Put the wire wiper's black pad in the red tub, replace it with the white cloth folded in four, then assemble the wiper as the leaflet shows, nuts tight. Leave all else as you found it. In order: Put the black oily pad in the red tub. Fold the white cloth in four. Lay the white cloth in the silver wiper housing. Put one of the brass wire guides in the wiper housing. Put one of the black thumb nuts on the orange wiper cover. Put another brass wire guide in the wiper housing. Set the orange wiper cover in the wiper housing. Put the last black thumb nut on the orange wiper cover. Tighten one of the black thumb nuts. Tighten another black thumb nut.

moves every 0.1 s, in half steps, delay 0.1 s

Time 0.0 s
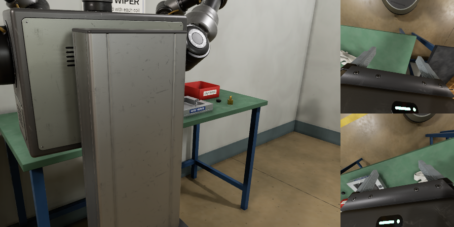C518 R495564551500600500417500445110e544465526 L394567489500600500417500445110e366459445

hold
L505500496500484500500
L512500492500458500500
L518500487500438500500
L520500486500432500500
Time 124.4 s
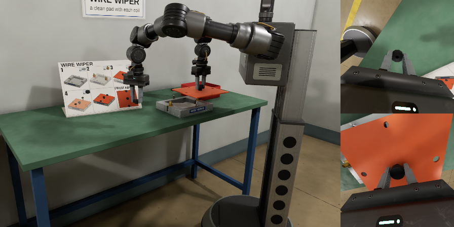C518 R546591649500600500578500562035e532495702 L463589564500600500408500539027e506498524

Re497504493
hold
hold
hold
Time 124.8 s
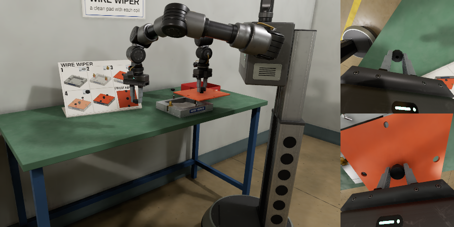C518 R548594649500600500578500563035e531498700 L463589564500600500408500539027e506498524

R470498492
R440500484
R419502478
R417502479e496504491
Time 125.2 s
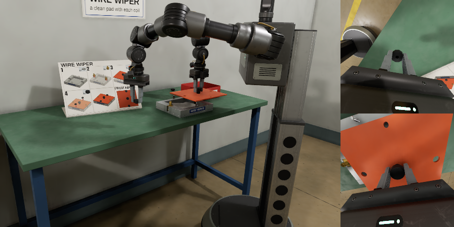C518 R541594647500600501578499563035e531498700 L463588564500600500408500539027e506498524

R419502478e493502485
R422502479e492500484
R444510484e492510482
R467516491e493514490
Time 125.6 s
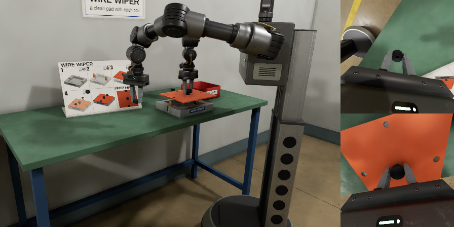C518 R525596643500600500578500563035e529500697 L463589564500600500408500539027e506498524

R489514496e496512495
Re498504496
hold
hold
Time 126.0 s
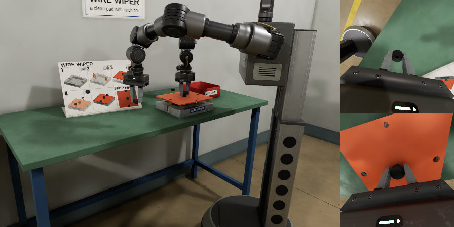C518 R522599642500600500578500563035e528502696 L463589564500600500408500539027e506498524

hold
hold
R502500499
R503506501
R503510501
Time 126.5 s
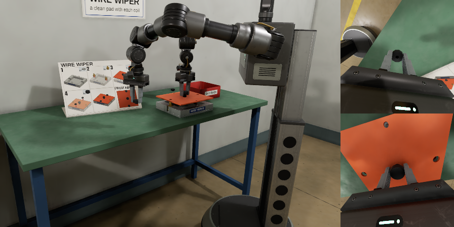C518 R523599642500600500578500563035e528502696 L463589564500600500408500539027e506498524

R503510501
hold
hold
hold
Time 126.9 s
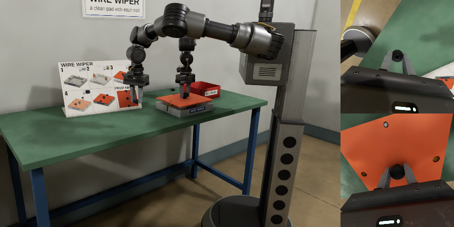C518 R523601642500600500578500563035e528505696 L463589564500600500408500539027e506498524

hold
R500496500
R500502500
R500514500
R502520499
R502520499
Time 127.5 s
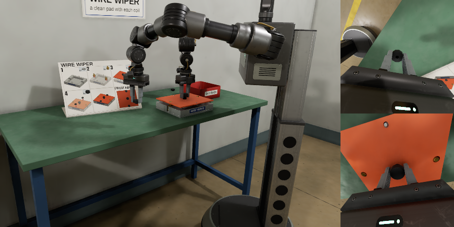C518 R523602642500600500578500563035e528506696 L463589564500600500408500539027e506498524

R502514499
hold
hold
hold
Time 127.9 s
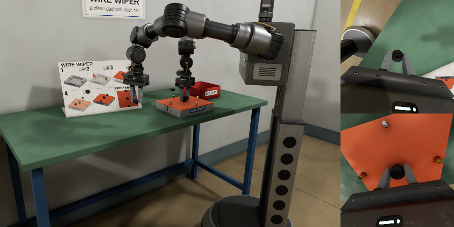C518 R523606642500600500578500563035e527508695 L463589564500600500408500539027e506498524

R500502500500500500521
hold
hold
hold
hold
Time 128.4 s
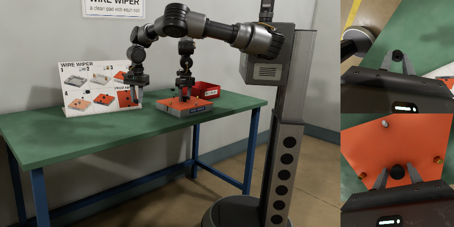C518 R523606642500600500578500563056e527509695 L463589564500600500408500539027e506498524

hold
R503500501
hold
hold
hold
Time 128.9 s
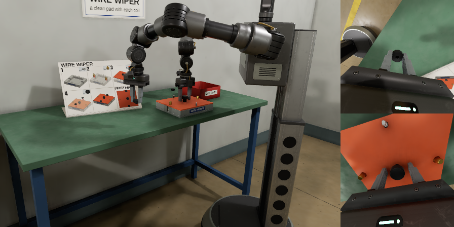C518 R523606642500600500578500563056e527509695 L463589564500600500408500539027e506498524

R499456503e507460506
R500418513e518430520
R493414547500492500500e533428553
R495450584499486498500e545458578
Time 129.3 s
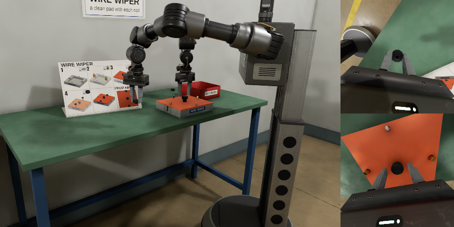C518 R523597644500600500578500563056e529502697 L463589564500600500408500539027e506498524

R490480611499482498500
R487494620500480500500
R487502620500480500500
R488502616500480500500
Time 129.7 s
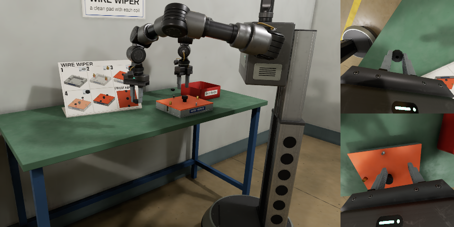C518 R520593664500600500569500572056e538497713 L463589564500600500408500539027e506498524

R488502618500480500500
R488500618501480502500e565498569
R487502620503482501500
R487502619502482499500
